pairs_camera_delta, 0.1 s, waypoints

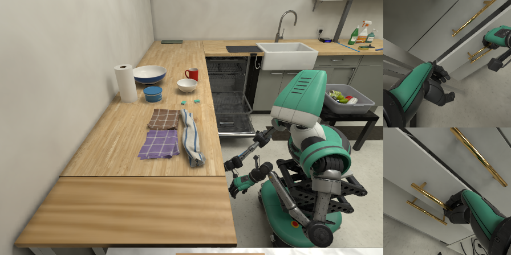R 124 349 1352, -32 78 54, -95 -26 -18, 0, tips 15 52 121, 21 60 124, 5 59 123, -12 62 121, -28 68 110. L 251 344 1085, 2 82 57, 100 -1 -2, 36, tips 15 -21 124, 21 -72 125, 4 -72 125, -13 -73 122, -27 -75 109. Base. Camera 1557, -1 -82 -57

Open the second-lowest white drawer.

R: position x=+40 y=-9 z=-6 rotation rx=+0.1 ry=+0.4 rz=+0.8 thumb thumb_x=+4 thumb_y=+24 thumb_z=-15 index index_x=+0 index_y=-14 index_z=-5 middle middle_x=-1 middle_y=-2 middle_z=-1 ring ring_x=+0 ring_y=-2 ring_z=-1 little little_x=+1 little_y=-5 little_z=+0 | L: position x=+1 y=-1 z=+0 rotation rx=+0.0 ry=-0.3 rz=+0.5 grip=+1 thumb thumb_x=+0 thumb_y=+0 thumb_z=+0 index index_x=+0 index_y=-1 index_z=+0 middle middle_x=+0 middle_y=+0 middle_z=+0 ring ring_x=+0 ring_y=+1 ring_z=+0 little little_x=-1 little_y=+1 little_z=+0 | base forward=+1 left=+0 turn_left=+0.0
